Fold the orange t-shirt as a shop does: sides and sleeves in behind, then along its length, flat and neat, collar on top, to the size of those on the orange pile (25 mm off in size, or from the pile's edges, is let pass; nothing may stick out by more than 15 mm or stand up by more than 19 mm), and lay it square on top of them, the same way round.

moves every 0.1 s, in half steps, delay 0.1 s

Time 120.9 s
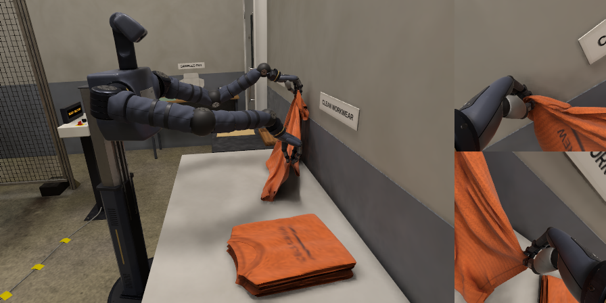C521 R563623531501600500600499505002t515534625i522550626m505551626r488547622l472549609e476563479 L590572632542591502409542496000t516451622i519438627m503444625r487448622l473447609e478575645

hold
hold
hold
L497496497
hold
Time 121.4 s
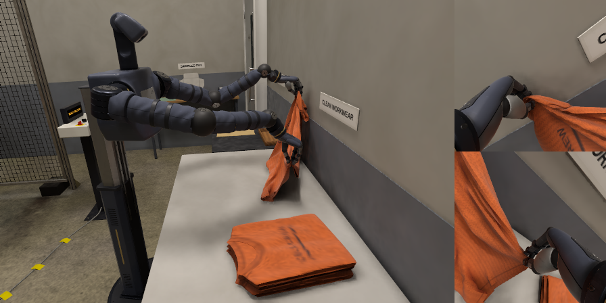C521 R563624531500600499600500505002t515534625i522550626m505551626r488547622l472549609e476563479 L591573632541591502409542496000t516451622i519438627m503444625r487448622l473447609e478575644

hold
hold
hold
hold
hold
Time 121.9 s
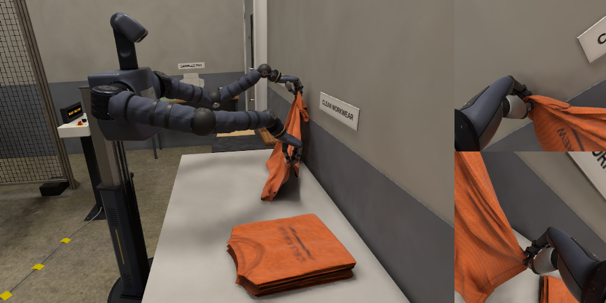C521 R563624531500600499600500505002t515534625i522550626m505551626r488547622l472549609e476563479 L591573632541591502409541496000t516451622i519438627m503444625r487448622l473447609e478575644

hold
hold
hold
hold
hold
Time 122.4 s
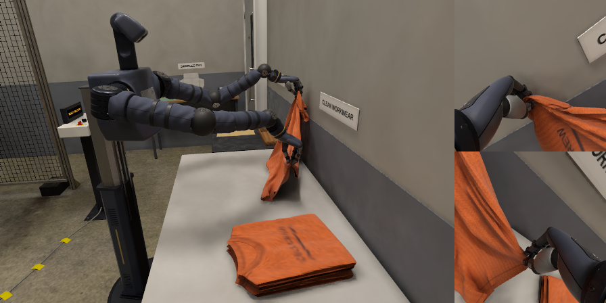C521 R563624531500600499600500505002t515534625i522550626m505551626r488547622l472549609e476563479 L591573632541591502409541496000t516451622i519438627m503444625r487448622l473447609e478575644

hold
hold
hold
hold
hold
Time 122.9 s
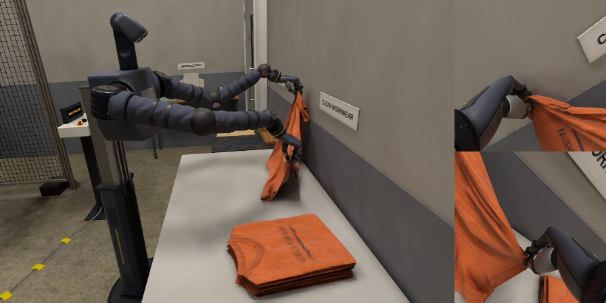C521 R563624531500600499600500505002t515534625i522550626m505551626r488547622l472549609e476563479 L591573632541591502409541496000t516451622i519438627m503444625r487448622l473447609e478575644

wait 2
R495490496 L493492499
R492482491 L487486500
R490476487500502500500 L483482499500502500500
R488472487 L480480496
R486466486500502500500 L477478496
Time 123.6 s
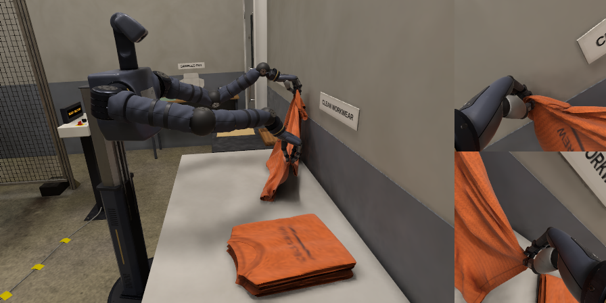C521 R562621530500600499600500505002t515534625i522550626m505551626r488547622l472549609e476562476 L589571632541591502409541496000t516451622i519438627m503444625r487448622l473447609e477575646

R486464483 L474476496499502502500
R483464480502502501500 L471474497
R480460480 L470474495502504501500
R478458479500502500500 L468474494
R477456478500504500500 L467472493500502500500
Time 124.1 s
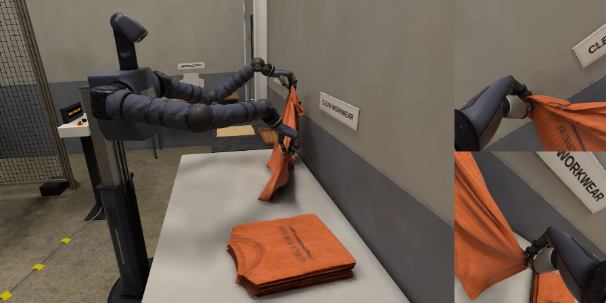C521 R557611525500600500600500502002t515534625i522550626m505551626r488547622l472549609e475557467 L581564631541591501409541498000t516451622i519438627m503444625r487448622l473447609e475574649

R473456477 L464472493500504500500
R471456475499502502500 L461474493
R471454475499504502500 L460474492499504502500
R469454474 L458472491499504502500
R468452473502502501500 L457474489500504503500
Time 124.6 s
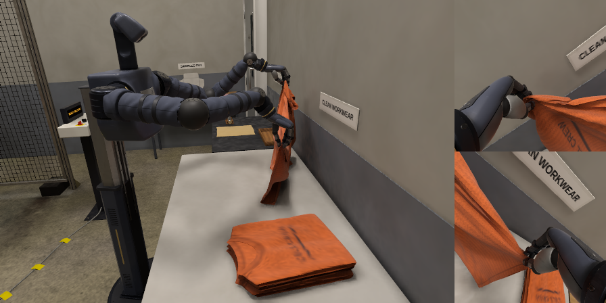C521 R550599518501600500600499499002t515534625i522550626m505551626r488547622l472549609e472550457 L571557628541591500409541501000t516451622i519438627m503444625r487448622l473447609e472573654

R465452473502504501500 L457476489500504503500
R464452472500504500500 L455476488500504503500
R462454473499504502500 L453476487500504503500e487490518
R459452474 L453476484500504506500e490486518
R457454474500502500500 L453478484500504506500e492490512
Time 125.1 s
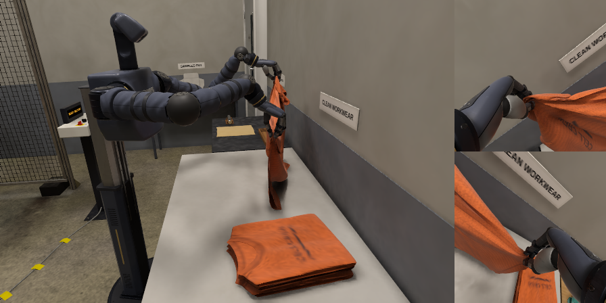C521 R541585511501600500600499496002t515534625i522550626m505551626r488547622l472549609e467544447 L559551625539592498408539504000t516451622i519438627m503444625r487448622l473447609e468571658

R458456472500504500500 L453480484500504506500
R456458471 L455482483500504506500
R455462473500504503500 L455484483500504506500
R455468475 L455486485499504504500
R455472475500504500500 L456490487499504504500
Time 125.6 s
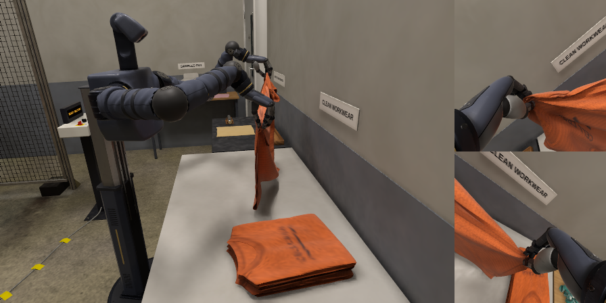C521 R528574503500600500600500492002t515534625i522550626m505551626r488547622l472549609e460538438 L546546620535594498407535508000t516451622i519438627m503444625r487448622l473447609e467568661

R455478475500504500500 L458492485500504506500
R455482475499504502500 L459492484500504506500
R457482477499504502500 L460492485
R458484478500504500500 L462494486500504503500
R458488478502504501500 L465494486500504506500
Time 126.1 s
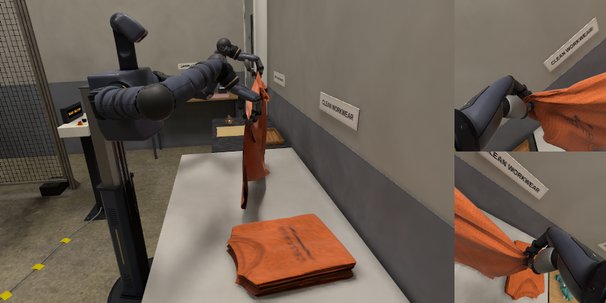C521 R517568497501600500599499489002t514534625i522550626m505551626r488547622l472549609e452536430 L535544617532595496406532511000t516451621i519438627m503444625r487448622l473447609e465567662

R460490479 L466494487500504506500
R463490482499502502500 L469496487e491486514
R466492484499504502500 L472498490500502503500e486480517
R469494487 L475498492500502503500e488482514
R473496488500502500500 L478498492e490486512
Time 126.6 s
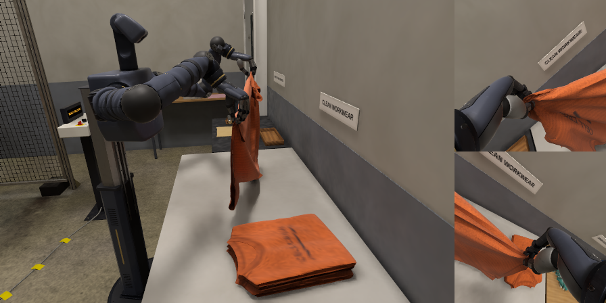C521 R506565491500600500599500486002t514534625i522550626m505551626r488547622l472549609e445535424 L526543613529596496405529514000t516451621i519438627m503444625r487448622l473447609e464564665

R479498490 L482498493500502503500e490486512
R490498494 L491498495e495490506
R497498497
hold
hold
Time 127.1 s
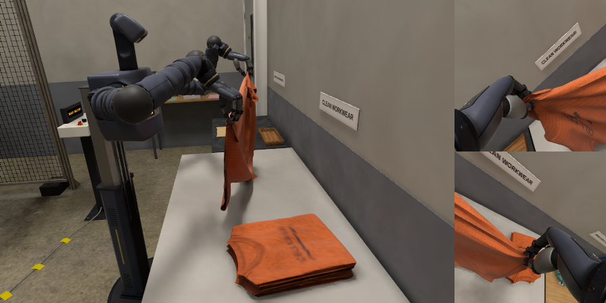C521 R501564489500600500599500484002t514534625i522550626m505551626r488547622l472549609e441535422 L521542611527596496405527515000t516451621i519438627m503444625r487448622l473447609e462561667

hold
R498500499500502500500
R498500499
hold
hold
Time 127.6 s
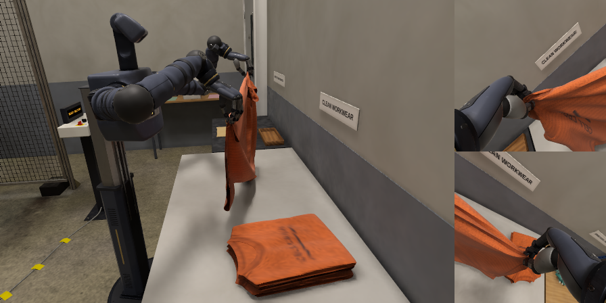C521 R501564489500600500599500484002t514534625i522550626m505551626r488547622l472549609e441535422 L521542611527596496405527515000t516451621i519438627m503444625r487448622l473447609e462561667

hold
hold
hold
hold
hold
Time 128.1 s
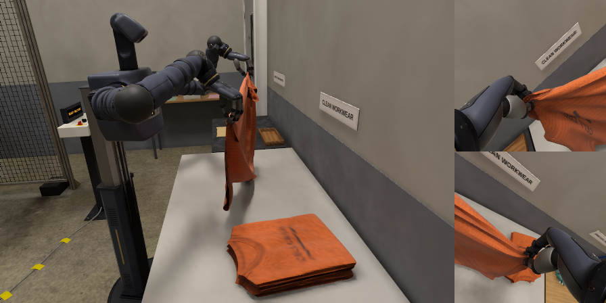C521 R501564489500600500599500484002t514534625i522550626m505551626r488547622l472549609e442535422 L522542611527596496405527515000t516451621i519438627m503444625r487448622l473447609e462561667

hold
hold
hold
hold
hold
